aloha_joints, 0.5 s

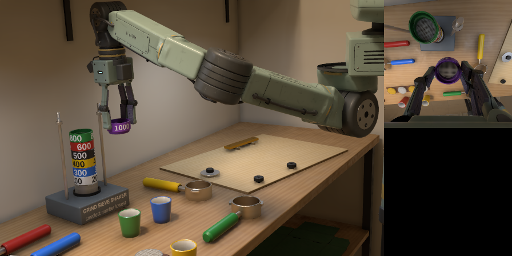R joints -51 108 74 81 73 108 -9, 762 72 239, -1 0 -100, -44 -90 0, 56. Torso joints 607. Base. Camera 278 1260 509, 24 -94 -23, -97 -23 -5
[-0.886, 1.886, 1.294, 1.416, 1.282, 1.884, -0.165, 0.47, 0.607, 0.000, 0.000, 0.000]

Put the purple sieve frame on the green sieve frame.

[-0.687, 1.913, 1.380, 1.016, 1.375, 1.905, 0.061, 0.40, 0.607, 0.000, 0.000, 0.000]
